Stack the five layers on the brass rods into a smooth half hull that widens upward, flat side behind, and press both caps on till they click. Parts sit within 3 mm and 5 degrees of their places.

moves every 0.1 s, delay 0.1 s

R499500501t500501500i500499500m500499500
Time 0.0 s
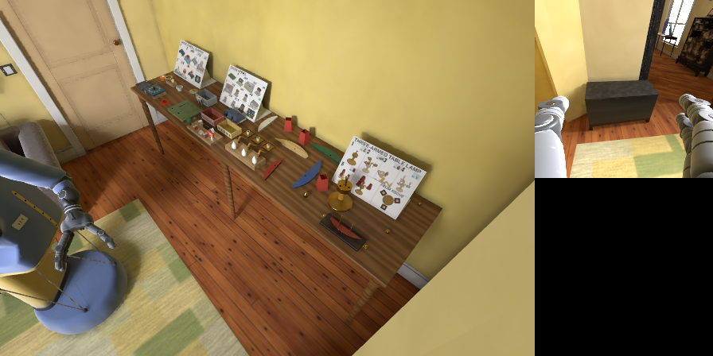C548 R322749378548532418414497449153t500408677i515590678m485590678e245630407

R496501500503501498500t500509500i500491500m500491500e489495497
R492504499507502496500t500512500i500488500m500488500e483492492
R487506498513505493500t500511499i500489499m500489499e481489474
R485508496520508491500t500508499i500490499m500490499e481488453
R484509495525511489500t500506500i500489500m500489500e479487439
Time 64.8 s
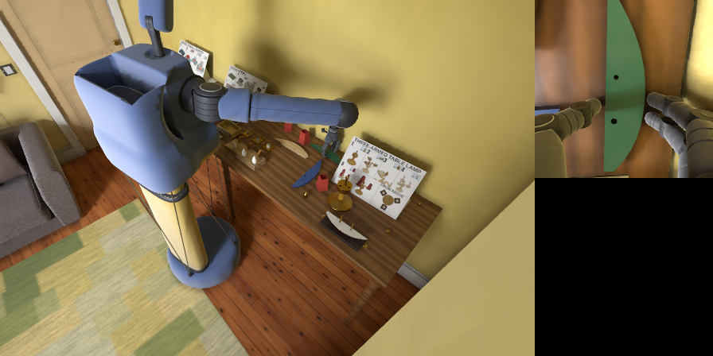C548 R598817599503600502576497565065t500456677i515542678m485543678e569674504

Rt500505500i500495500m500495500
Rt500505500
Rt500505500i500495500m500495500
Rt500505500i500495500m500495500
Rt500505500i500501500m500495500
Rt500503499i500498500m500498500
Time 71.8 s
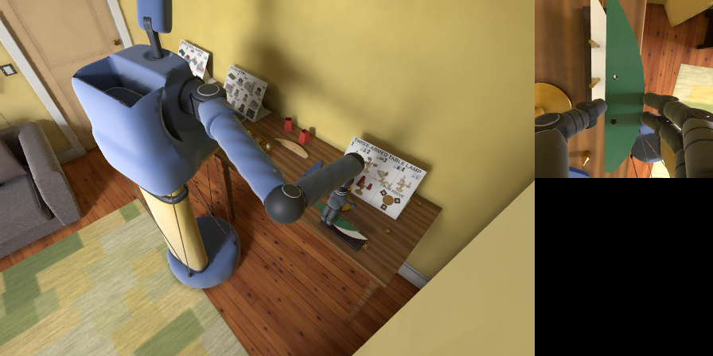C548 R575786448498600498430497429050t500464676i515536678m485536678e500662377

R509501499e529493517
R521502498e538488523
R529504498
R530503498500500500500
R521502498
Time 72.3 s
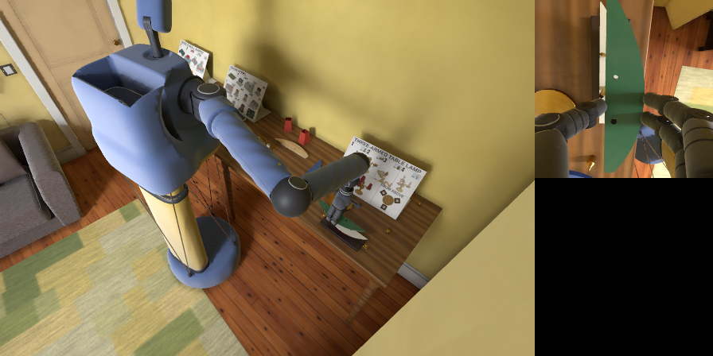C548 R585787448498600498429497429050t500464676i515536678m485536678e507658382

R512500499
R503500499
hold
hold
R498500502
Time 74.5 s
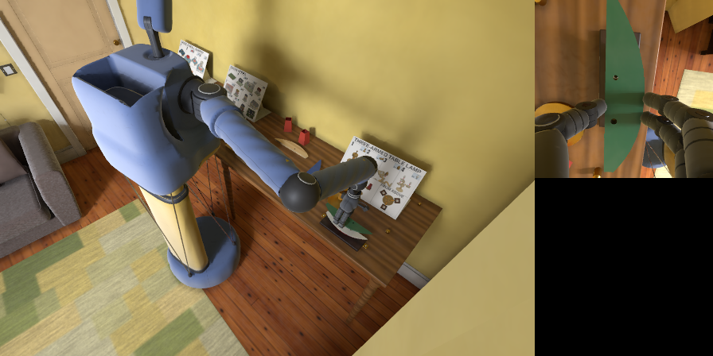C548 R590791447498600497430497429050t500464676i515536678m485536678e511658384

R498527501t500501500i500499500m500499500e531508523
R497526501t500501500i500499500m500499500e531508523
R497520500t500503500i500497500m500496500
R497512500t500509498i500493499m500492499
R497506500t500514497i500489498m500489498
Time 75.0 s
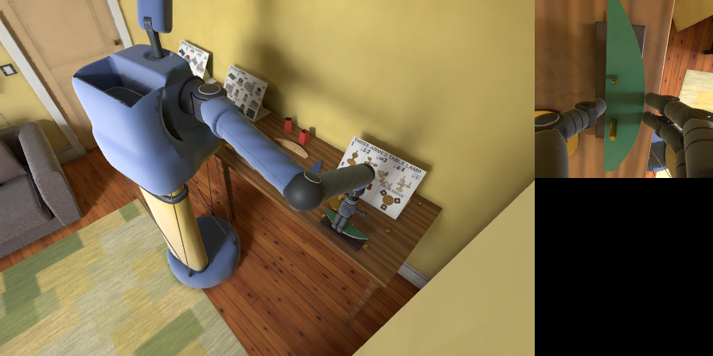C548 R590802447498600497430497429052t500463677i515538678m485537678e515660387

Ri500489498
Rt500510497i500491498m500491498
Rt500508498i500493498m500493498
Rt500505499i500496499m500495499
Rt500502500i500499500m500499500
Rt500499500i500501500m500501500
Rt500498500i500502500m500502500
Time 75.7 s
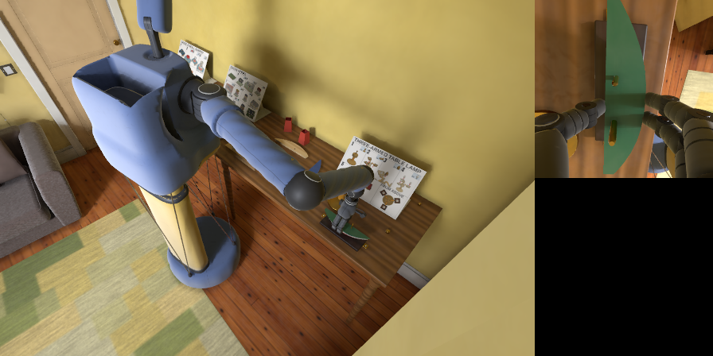C548 R590803447498600498430497429052t500463676i515537678m485537678e514660387

Rt500497500i500503500m500503500
Rt500496500i500504500m500504500
Rt500492500i500506500m500507500
hold
Rt500496500
Rm500501500
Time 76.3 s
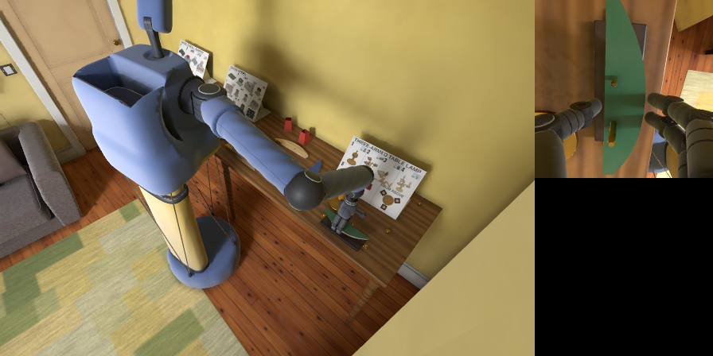C548 R590803447498600497430497429067t500455676i515544678m485544678e515660387

R497498501
R497489501
R497477501
R495462504500503500500e510500507
R491454511500506500500e509502506
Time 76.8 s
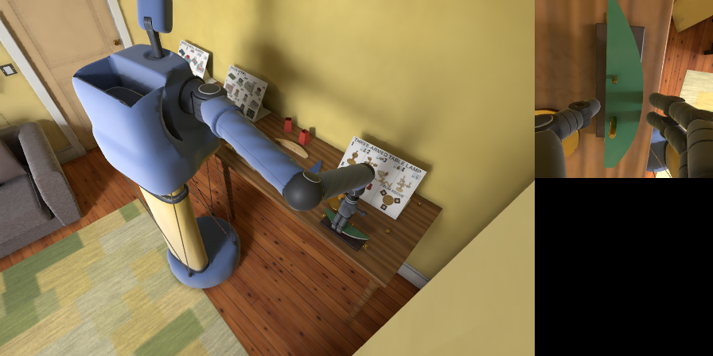C548 R590797447499600497429497429068t500454676i515544678m485545678e511659384

R483461525500511500500e514504510
R476475539500516501500e522505516
R472487547500520501500e530505521
R471494549500522501500e533507524
R470497549500523501500e533508525
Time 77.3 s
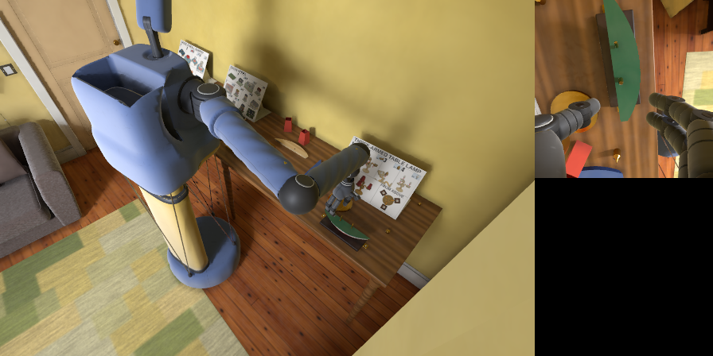C548 R580782463499600498413498450068t500454676i515545678m485545678e512660385

R471497547500523500500
R471498545500524500500
R472498543501525500500
R473498543501526500500e533504529
R475499542501526500500e534506532
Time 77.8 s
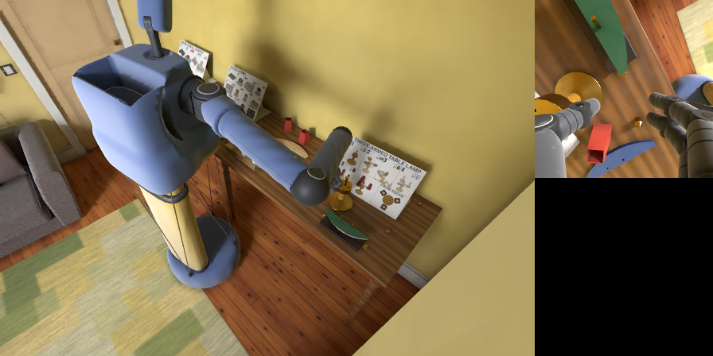C548 R567780487500600498400500491068t500454676i515545678m485545678e523662394

R477500543501527501500
R478500544501527501500
R479501544500527500500
R480501544500527500500
R481502544500528500500
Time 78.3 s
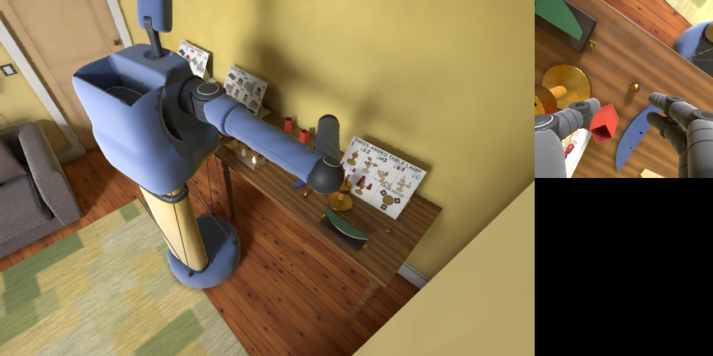C548 R556781509500600499408501539068t500454676i515545678m485545678e538662410

R483502544501528500500
R484503544501528500500
R484503543501528500500
R485504543500528500500
R486504544501527500500
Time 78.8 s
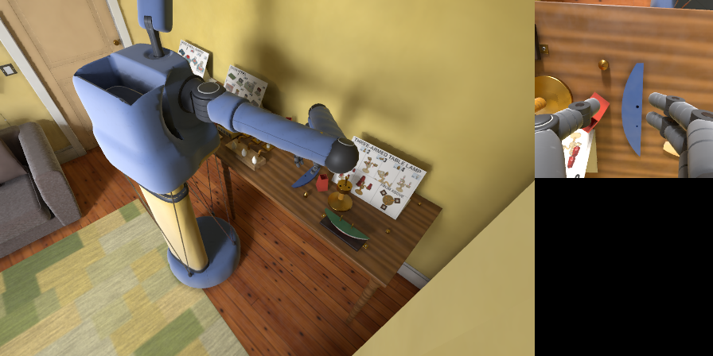C548 R549782532501600500438501579068t500454676i515545678m485545678e553662432

R487505545501527500500e525501551
R487505545501527500500e522501551
R488504546501527500500e520501551
R488505546501527500500
R489506547501527500500
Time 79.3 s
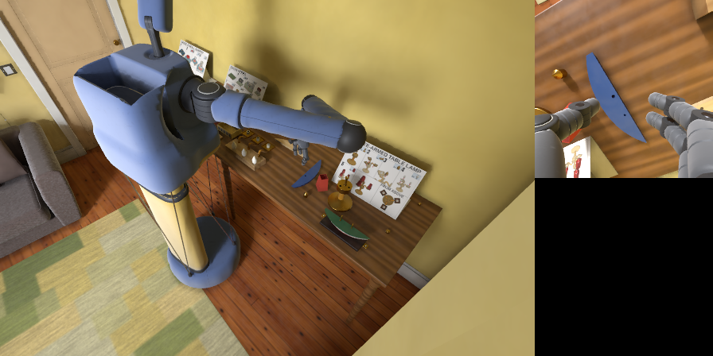C548 R543785555501600500482500598068t500454676i515545678m485545678e564662459

R488507547501527500500
R489507548501526500500
R490507549501525500500
R490508550501524500500
R490507551501524500500
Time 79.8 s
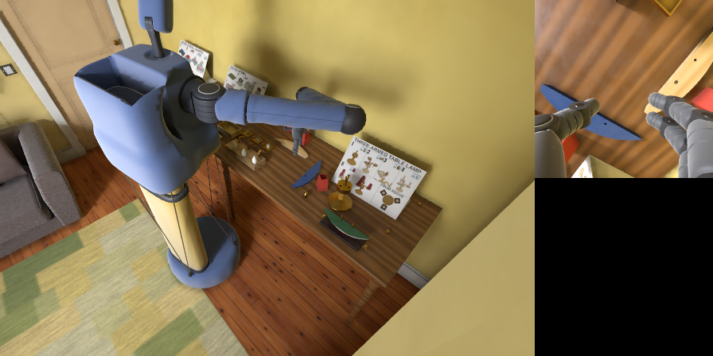C548 R539789580502600501529499596068t500454676i515545678m485545678e569664488

R490508552501523500500e501511551
R491509553501521500500e499511551
R492508553501519500500e497513548
R492509548501516500500e496516541
R493506538501512500500e496512531
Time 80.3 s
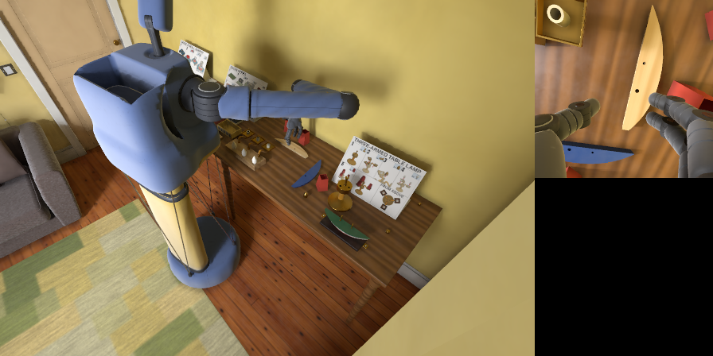C548 R536793608501600501563499578068t500454676i515545678m485545678e568668516

R495505526501508499500
R497501514501504499500
hold
hold
hold
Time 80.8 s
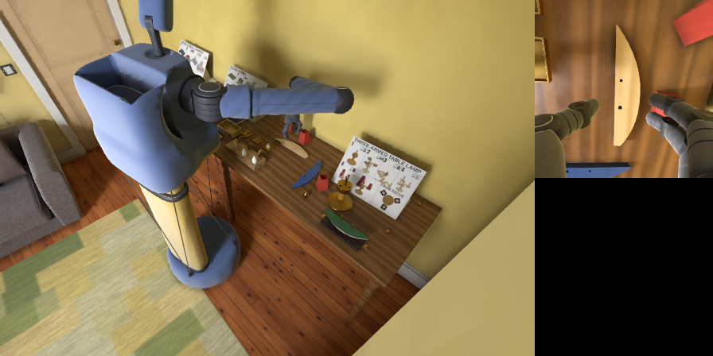C548 R535794617502600501570497571068t500454676i515545678m485545678e567669523

hold
hold
R497500500
hold
R497500499
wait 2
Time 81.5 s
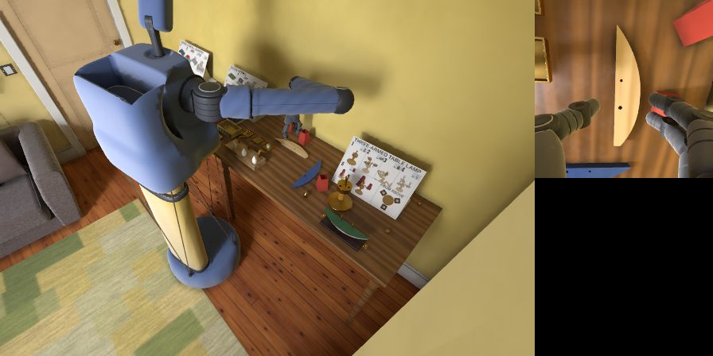C548 R534794617502600502570497571068t500454676i515545678m485545678e567669522

hold
Rt500510500i500512500m500512500
hold
Rt500510501i500512500m500512500
Rt500509500i500511499m500512499
Rt500510500i500509500m500510500
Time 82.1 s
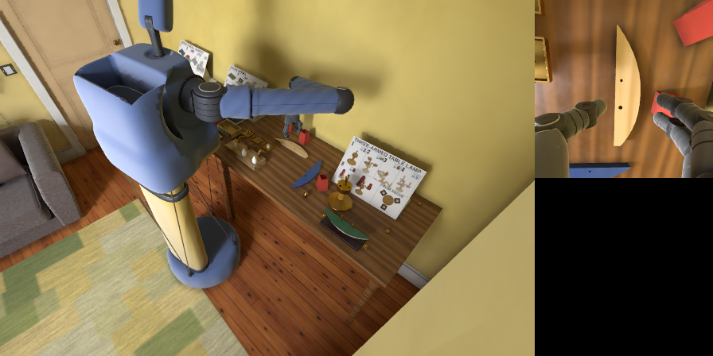C548 R534795617502600502570497571070t500466677i515559678m485559678e567669522

Ri500507500m500508500
Ri500504500
hold
hold
R496511498
R496524496
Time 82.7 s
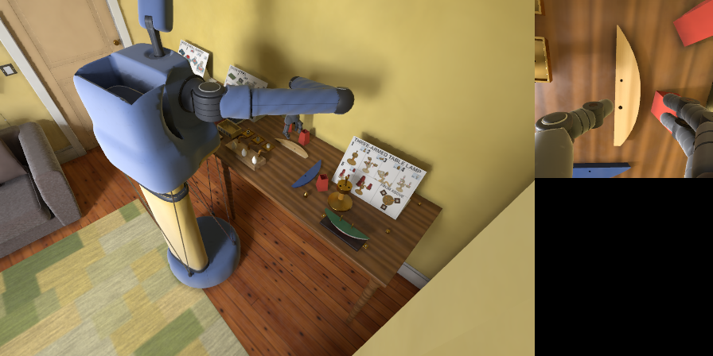C548 R534795617502600502570497571070t500474677i515566678m485567678e567670522

R495537493500499500500
R495542493e497526499
R496537494
R497526497
R497519498
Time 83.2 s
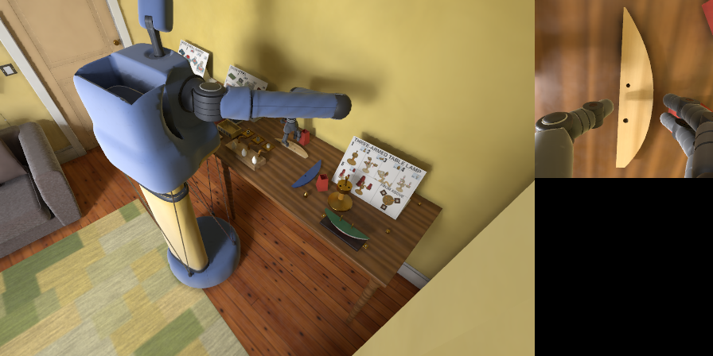C548 R534813614502600501570498572070t500474677i515566678m485567678e566679523

R497514499
R498508499
R498503499
hold
Rt500501500
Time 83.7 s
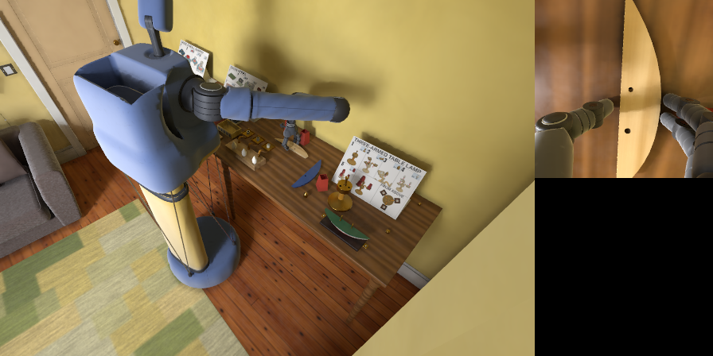C548 R533817614502600502570497572070t500474677i515566678m485567678e566681523

Ri500491500m500491500
Rt500506501
Rt500506502m500492500
Rm500493499
Rm500493499
Rm500493500
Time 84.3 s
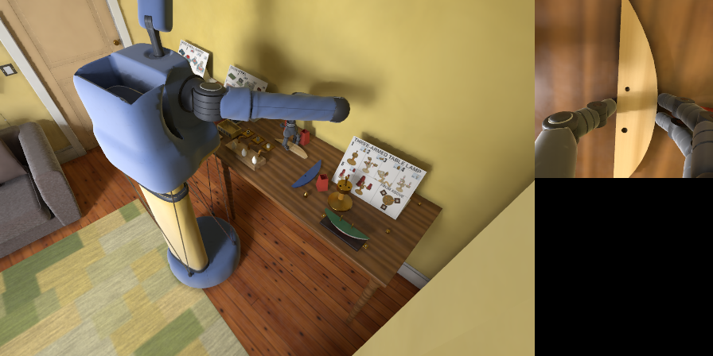C548 R533817614502600502570497572057t500478679i515557678m485557678e566681523

hold
Rm500495501
Rm500496501
Rm500497501
Rm500498501
Rm500499501
Rm500499500
Rt500502499m500500499
R498501501m500500498
R498499501m500501498
R498495500
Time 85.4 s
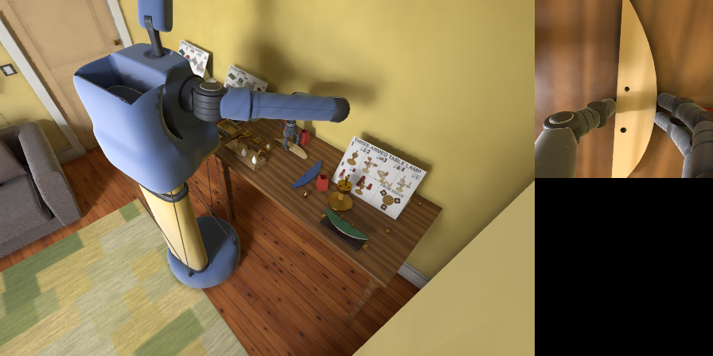C548 R533817614502600502570498572057t500478678i515557678m485557678e566681523

R497490499t500502500m500499499
R497487500t500503500m500499500
R497486501m500499501
R497486501e501496498
R498488500m500500501
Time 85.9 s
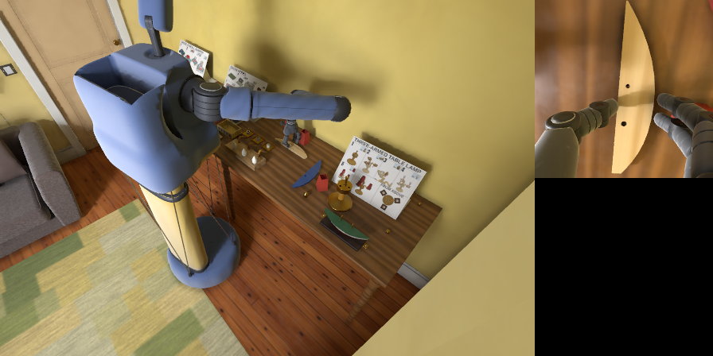C548 R533812614502600502570497572054t500481678i515557678m485557677e567678522

R498492500
hold
hold
hold
Rt500474498i500486500m500486500
Rt500466498i500494500m500495500
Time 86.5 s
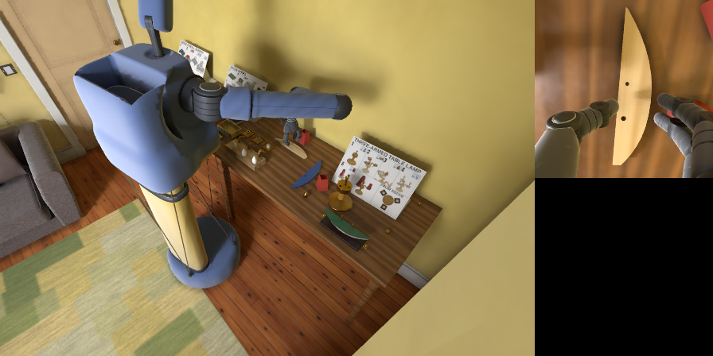C548 R533809614502600502570497572054t500480678i515557678m485556678e567676522

Rt500465498i500505500m500506500
Rt500478499
Ri500508500
hold
hold
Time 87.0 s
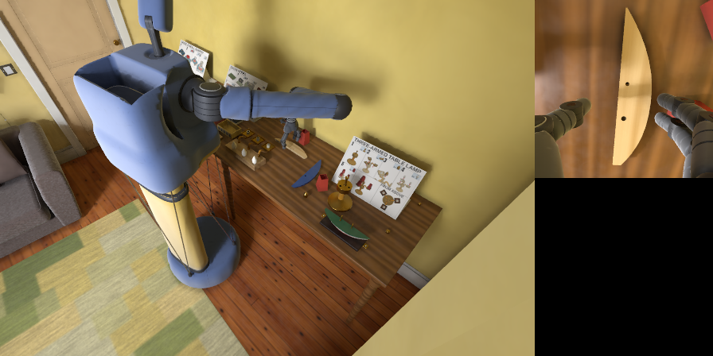C548 R533809614502600502570497572098t500439677i515559678m485559678e567676522

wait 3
R499504500
R501510499500503500500
R501514499
R500515499500502500500
R499513500
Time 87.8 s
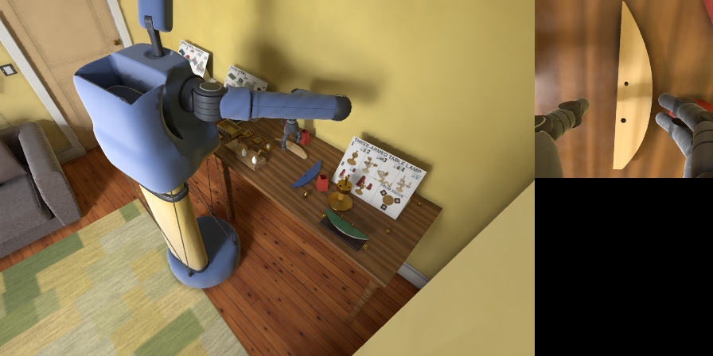C548 R534813614502600502571497570098t500439677i515559678m485560678e566679522

R498512500
R498509500
hold
hold
hold
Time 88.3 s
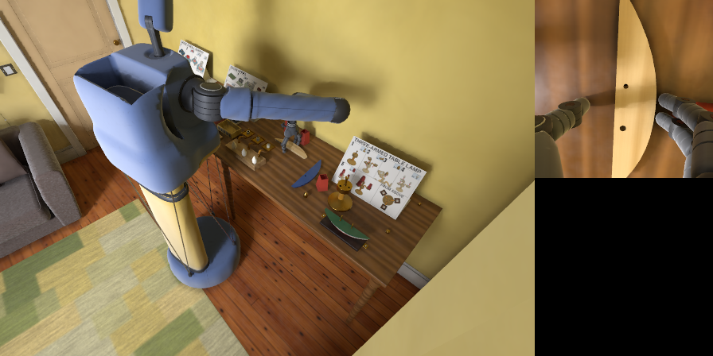C548 R535817614502600502572497570098t500439677i515559678m485560678e566681522

R497500499
hold
R497500499
hold
hold
hold
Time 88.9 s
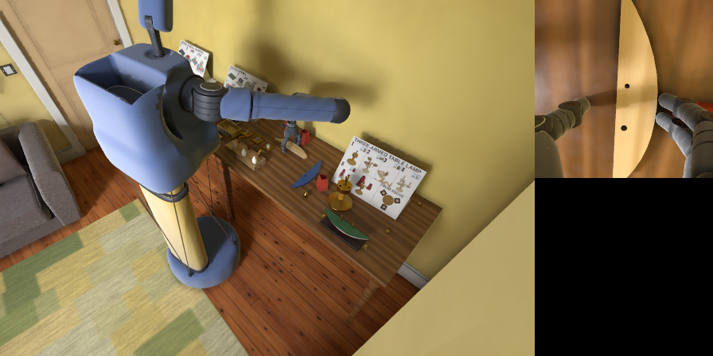C548 R534817613502600502572497570098t500439677i515559678m485560678e566682522

Rt500507500i500495500m500495500
hold
Rt500505500i500495500m500495500
Ri500495500m500501500
Rt500504500i500495500m500501500
Ri500495500
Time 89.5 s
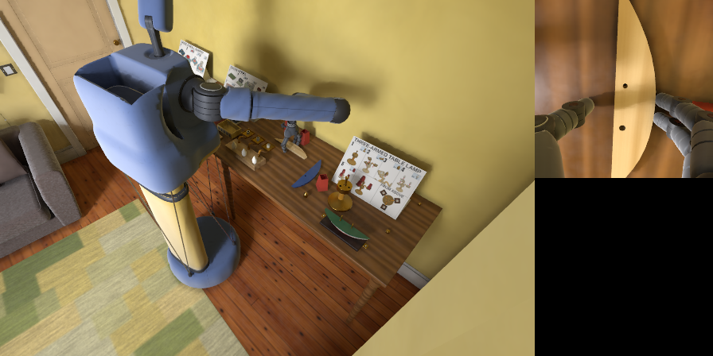C548 R534817613502600502572497570086t500446677i515553678m485556678e566682522

Rt500505500i500495500
Rt500505500i500495500
Rt500505500i500500501
Rt500505500i500501500
Rt500505500
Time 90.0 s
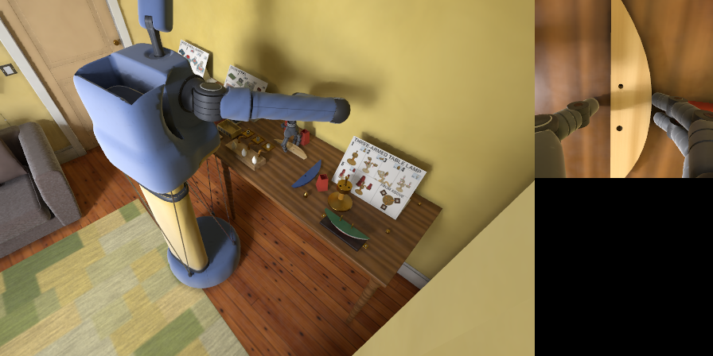C548 R534817613502600502572497570077t500454677i515549678m485556678e566682522

Rt500505500
Rt500505500
Rt500505500
Rt500505500
Rt500505500
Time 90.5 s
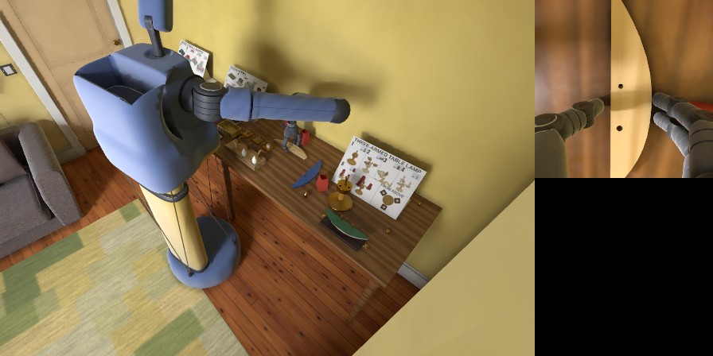C548 R534817613502600502572497570070t500461677i515550678m485556678e566682522

Rt500505500
Rt500505500
Rt500505500
Rt500505500
Rt500505500
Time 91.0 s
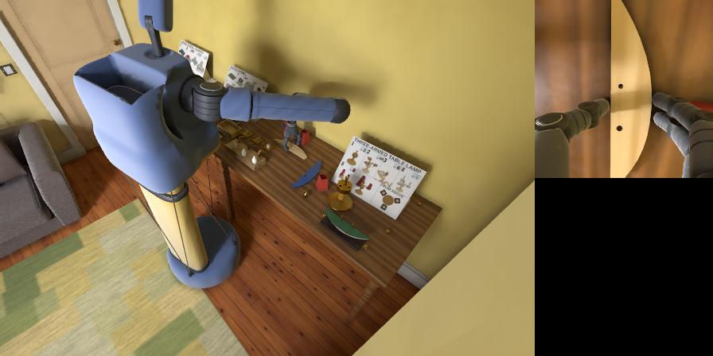C548 R534817613502600502572497570062t500469677i515550678m485556678e566682522

Rt500505500
Rt500501500i500499500m500499500
Rt500504499i500496500m500496500
Rt500509497i500491500m500491500
Rt500515495i500487499m500487500
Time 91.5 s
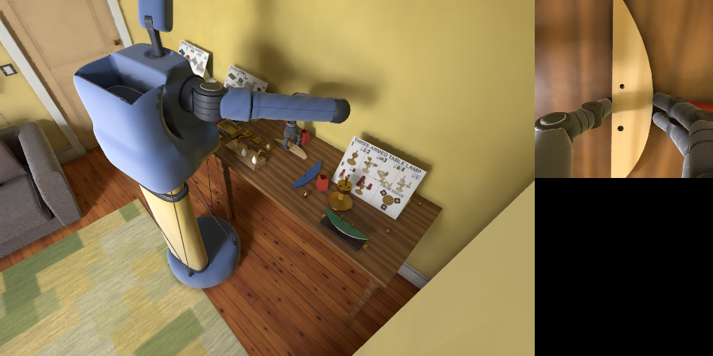C548 R534817613502600502572497570055t500473676i515549678m485553678e566682522

Ri500487498
Rt500515495i500484498m500489499
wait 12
R498498500
R498496500
R498493500
R498490500e500498500
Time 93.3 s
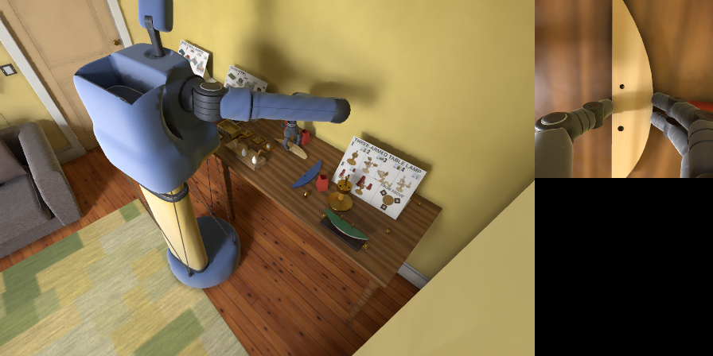C548 R535816613502600502572497570053t500474676i515548678m485550678e566681521

R498487500
R497485500
R497486500
R498488501
R499493500
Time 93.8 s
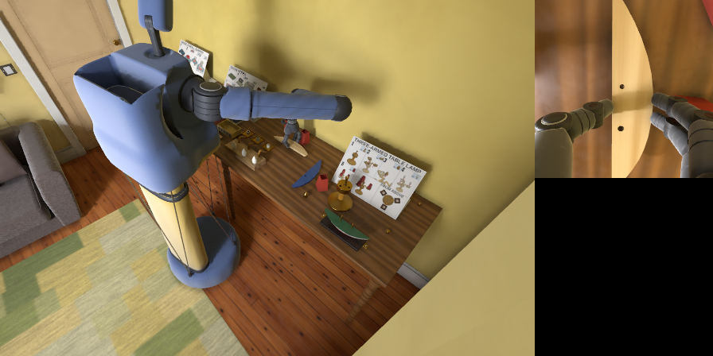C548 R534810613502600502572497570053t500474676i515548678m485550678e567677521

hold
hold
R497500500
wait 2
R498491500499496500500
R498480500499491500500
